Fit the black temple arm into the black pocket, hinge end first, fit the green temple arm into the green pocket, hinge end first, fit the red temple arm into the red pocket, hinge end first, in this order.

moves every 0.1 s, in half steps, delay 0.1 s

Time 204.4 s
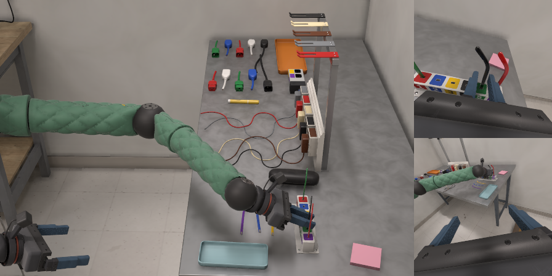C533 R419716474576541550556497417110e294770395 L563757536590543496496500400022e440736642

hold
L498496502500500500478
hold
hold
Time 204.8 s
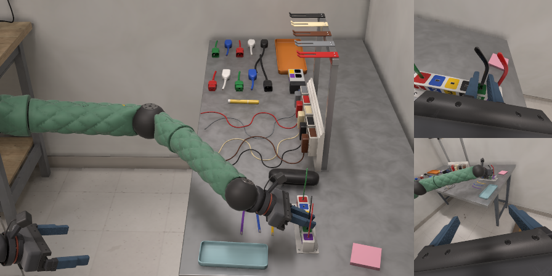C533 R419716474576541550556497417110e294770395 L563757536590543496496500400008e440736642

hold
L499494504
L499484504
L499470504
L499458504
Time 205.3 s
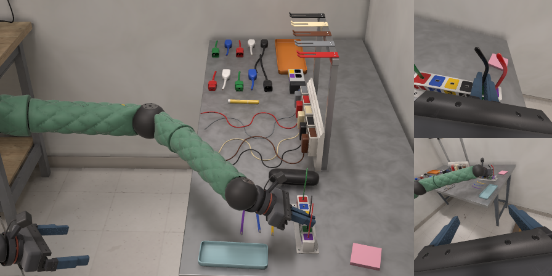C533 R419716474576541550556498417110e294771395 L563756536590543496495500400006e440735642

L499454504
L497462504
L497478506
L498488518500500498500
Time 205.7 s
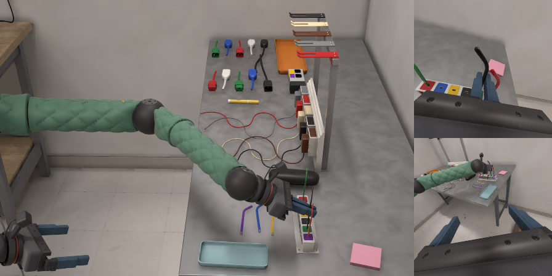C533 R419716474576541550556497417110e294770395 L563748536590543496496500400006e440731642

L498494532499500496500
L499498538
L500500532
L500498518
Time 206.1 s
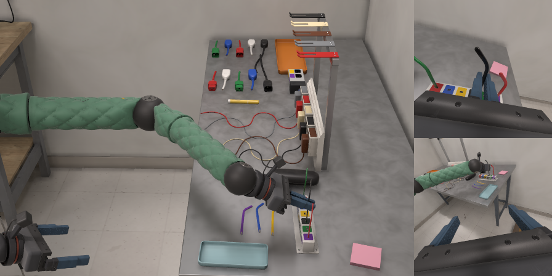C533 R419716474576541550556497417110e294771395 L563747542591541496496500400006e439731648

L499498506
hold
hold
hold
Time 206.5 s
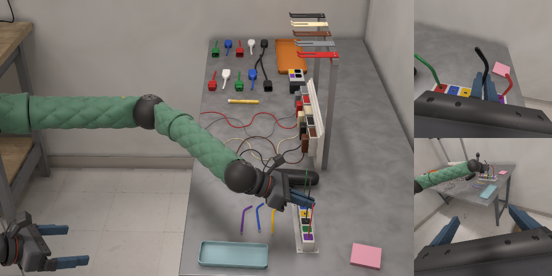C533 R419716474576541550556498417110e294771395 L563747544591541496496500400006e439731649

hold
L497496504
hold
L499496504
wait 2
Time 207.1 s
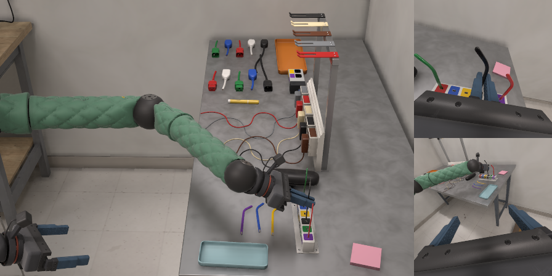C533 R419716474576541550556497417110e294771395 L563747544591541496496500400006e439731650

L498496502
L498498502
L498500502
L498504502
L498508502
L500514502
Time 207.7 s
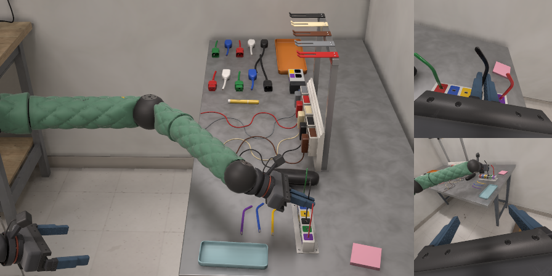C533 R419716474576541550556497417110e294771395 L563747544591541496496500400006e439731650

L500518502
L498524502
L497528504
L497524504
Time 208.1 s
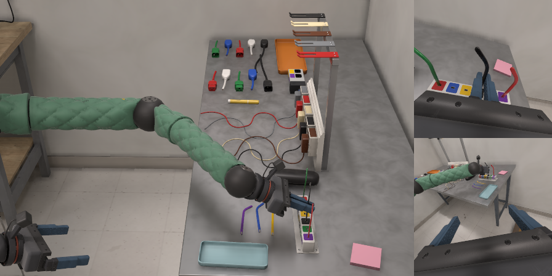C533 R419716474576541550556497417110e294771395 L563752544591541496496500400006e439734650

L500516502
L500508502
L498502502
hold
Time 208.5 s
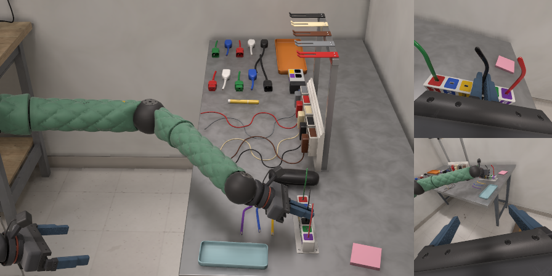C533 R419716474576541550556497417110e294771395 L563757544591541496496500400006e439736650

hold
L499500504500500500516
hold
hold
hold
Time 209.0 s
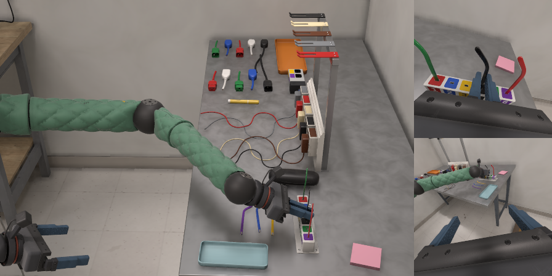C533 R419716474576541550556497417110e294771395 L563757544591541496496500400020e439736650

L492494501
L465488503
L442486514
L445486545500500502500
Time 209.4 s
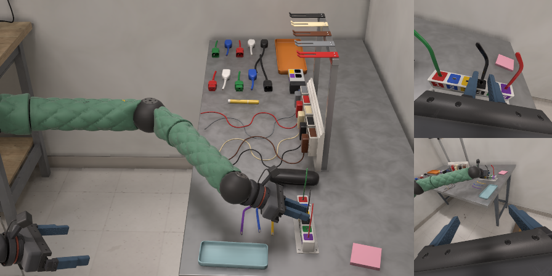C533 R419716474576541550556498417110e294771395 L558756544591541496496500400022e439736652

L463490576e487510567
L485492597e484514571
L503498597500500502500e483508564
L531502569
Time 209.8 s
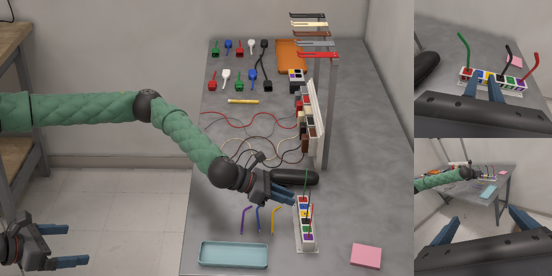C533 R419716474576541550556497417110e294771395 L552755561591542496496500400022e435736669

L553504538
L555508513
L544506504
L522500501
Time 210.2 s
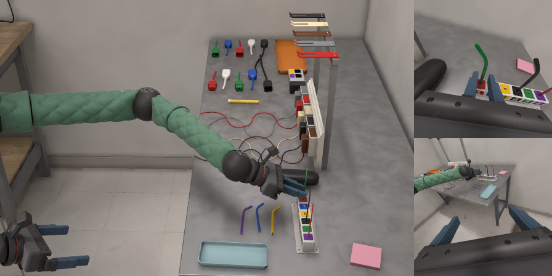C533 R419716474576541550556498417110e294771395 L562757568591542496495500400022e435736671

hold
L498494502500500500500
hold
L500498502500500500478
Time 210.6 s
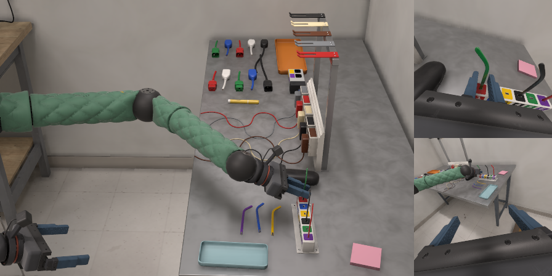C533 R419716474576541550556497417110e294771395 L564756568591542496496500400022e435736669

hold
L498498502
hold
hold
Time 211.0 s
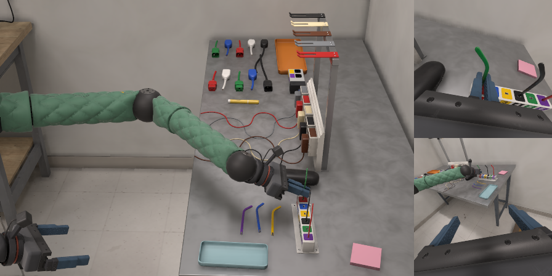C533 R419716474576541550556497417110e294771395 L564757568591542496496500400006e435736669

hold
L500494502
L500484502
L498470502
L498458502
L497456504
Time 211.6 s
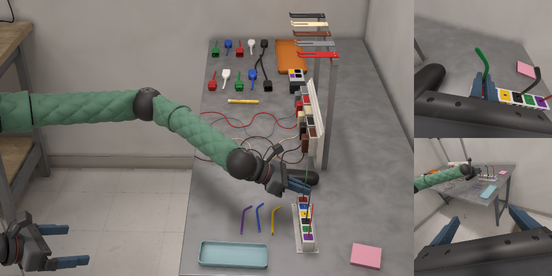C533 R419716474576541550556497417110e294771395 L564754568591542496496500400006e435735669

L498464502
L494476501
L472486500
L450490497
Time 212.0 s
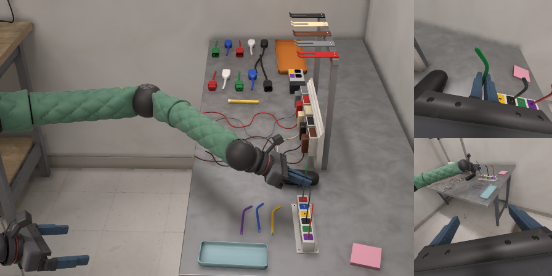C533 R419716474576541550556497417110e294771395 L564747568591542496496500400006e435731669

L449492475
L461492446
L474496422500500498500
L488496414
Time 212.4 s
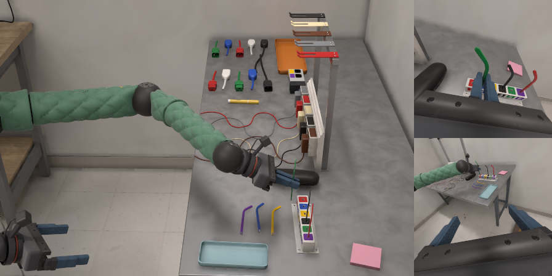C533 R419716474576541550556497417110e294771395 L554745561591542496495500400006e435731670

L492496412
L498494415500500498500
L515498437
L534502456
